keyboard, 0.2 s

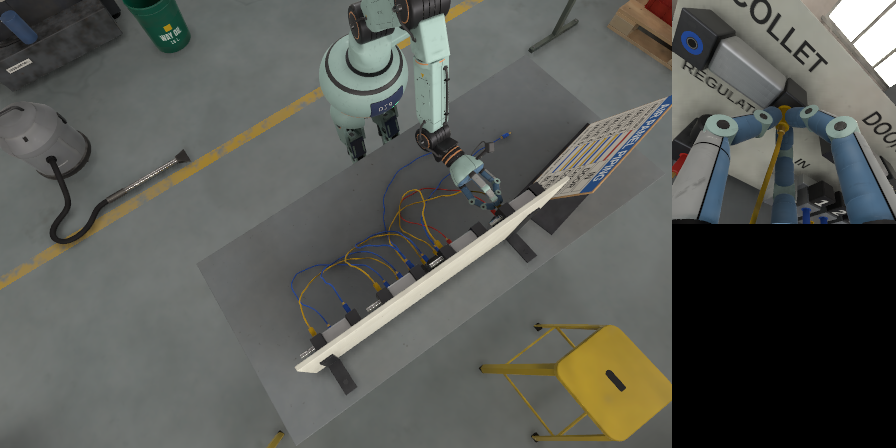R 341 992 438, 59 10 -80, -78 -17 -60, 6, tips 0 -11 146, 8 5 145, -10 6 146. Base. Camera 2083, -8 93 36, 100 8 0

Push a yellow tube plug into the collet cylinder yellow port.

> a4 r1 w6 z16 thumb 0 -3 2 index 3 2 3 middle -4 2 5
